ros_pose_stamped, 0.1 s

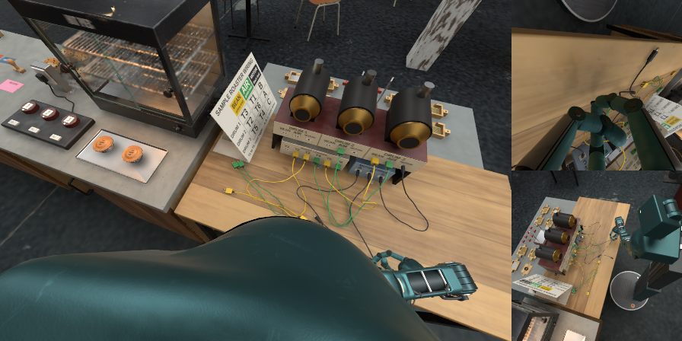R 316 -345 48, 27 56 -78, 34 70 62, 12, tips 0 29 104, 6 3 148, -6 3 148. Base. Head 19 60. Camera 93 22 851, 47 16 -87, 33 -94 0
pose: {position: {x: 0.3158, y: -0.3450, z: 0.0483}, orientation: {x: 0.212, y: 0.920, z: 0.320, w: 0.074}}
gripper: {position: 0.0116}
thumb: {thumb_x: 0.0000, thumb_y: 0.0288, thumb_z: 0.1039}
index: {index_x: 0.0059, index_y: 0.0034, index_z: 0.1483}
middle: {middle_x: -0.0058, middle_y: 0.0033, middle_z: 0.1482}
base: {forward: 0.0000, left: 0.0000, turn_left: 0.000}
head: {pan: 0.334, tilt: 1.052}

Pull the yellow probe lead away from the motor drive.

pose: {position: {x: 0.3167, y: -0.3600, z: 0.0477}, orientation: {x: 0.208, y: 0.922, z: 0.317, w: 0.074}}
gripper: {position: 0.0106}
thumb: {thumb_x: 0.0000, thumb_y: 0.0291, thumb_z: 0.1040}
index: {index_x: -0.0050, index_y: -0.0030, index_z: 0.1412}
middle: {middle_x: 0.0045, middle_y: -0.0032, middle_z: 0.1411}
